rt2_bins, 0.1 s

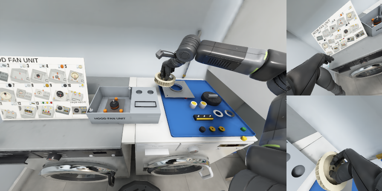R 548 -325 148, 1 0 -100, 98 -18 1, 14, tips 15 31 124, 23 59 125, 6 62 125, -10 43 56, -22 42 51. L 331 421 204, 0 0 -100, -100 9 0, 96, tips 15 12 123, 21 -106 124, 4 -106 125, -13 -107 122, -28 -104 102. Base. Head -20 35. Camera 141 -30 445, 69 -28 -67, -34 -94 5

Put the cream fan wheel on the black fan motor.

0 127 147 129 128 128 128 255 128 128 128 128 128 128 128 128 128 128 128 128 128 128 128 128 128 128 128 128 128 0 128 128 128 128 128 128 128 128 128 128 128 128 128 128 128 128 128 128 128 128
